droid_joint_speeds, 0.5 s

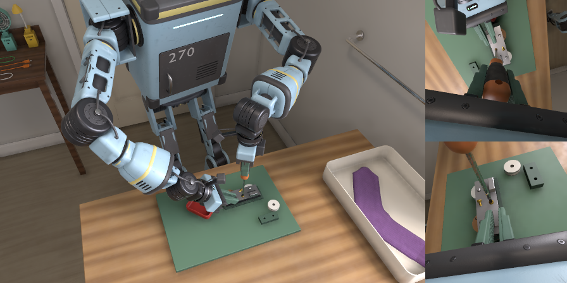R joints 97 33 -129 86 2 15 -112, 489 -89 46, 15 75 -65, 98 -20 0, 10. L joints 95 0 -86 70 -101 90 -64, 493 -51 184, -2 1 -100, -73 69 2, 32. Torso joints 480. Base. Camera 993 -451 942, -61 35 -72, 51 86 -1

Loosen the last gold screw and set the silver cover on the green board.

[0.00, 0.00, 0.00, 0.00, 0.00, 0.00, 0.00, 1.00, -0.07, 0.00, 0.10, 0.02, -0.09, 0.07, 2.13, 1.00, 0.000, 0.000, 0.000, 0.000]
